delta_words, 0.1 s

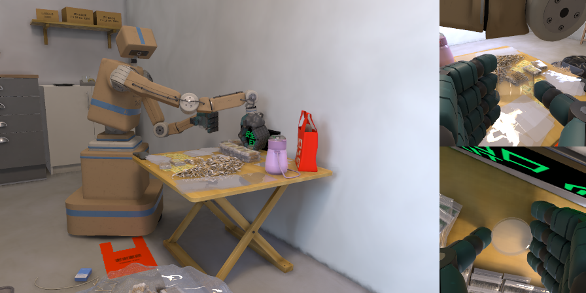R 188 355 1801, 9 99 7, 80 -3 -60, 53, tips 0 -44 180, 43 35 184, 14 35 184, -14 36 184, -43 35 184. L -84 241 1833, -7 10 -99, -100 0 7, 49, tips 0 43 180, 43 -32 184, 14 -32 184, -14 -32 184, -43 -32 184. Camera 883, 0 20 98, 100 -1 0

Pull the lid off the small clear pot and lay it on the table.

R right 1 down 6 tipaway 0 close 14t500520496i500491498m500491498r500491498l500491498 L right 0 close 15t500480496i500510498m500510498r500510498l500509498
